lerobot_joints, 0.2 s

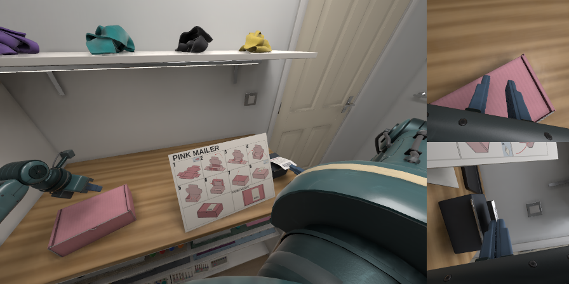R joints 33 95 -120 82 -91 -84 102, 257 -630 117, 100 -4 -5, 5 -1 100, 0. L joints 60 19 -51 65 58 -74 -13, 644 97 141, 33 -34 -88, -71 -71 0, 26. Torso joints 500. Base. Head -37 34. Camera 100 -53 586, 66 -50 -57, -60 -80 0
{"right_j1.pos": 33.4, "right_j2.pos": 94.9, "right_j3.pos": -120.3, "right_j4.pos": 82.2, "right_j5.pos": -91.4, "right_j6.pos": -84.1, "right_j7.pos": 102.4, "right_grip.pos": 0, "left_j1.pos": 60.4, "left_j2.pos": 18.7, "left_j3.pos": -50.5, "left_j4.pos": 65.0, "left_j5.pos": 58.2, "left_j6.pos": -73.6, "left_j7.pos": -12.8, "left_grip.pos": 24, "t1.pos": 499.5, "forward.pos": 0.0, "left.pos": 0.0, "turn_left.pos": 0.0, "pan.pos": -37.2, "tilt.pos": 34.4}

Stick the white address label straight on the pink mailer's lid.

{"right_j1.pos": 29.9, "right_j2.pos": 100.5, "right_j3.pos": -122.1, "right_j4.pos": 84.6, "right_j5.pos": -96.1, "right_j6.pos": -87.7, "right_j7.pos": 105.4, "right_grip.pos": 0, "left_j1.pos": 60.4, "left_j2.pos": 18.8, "left_j3.pos": -50.5, "left_j4.pos": 65.2, "left_j5.pos": 58.2, "left_j6.pos": -73.6, "left_j7.pos": -12.7, "left_grip.pos": 24, "t1.pos": 499.6, "forward.pos": 0.1, "left.pos": 0.0, "turn_left.pos": 0.0, "pan.pos": -37.2, "tilt.pos": 34.4}
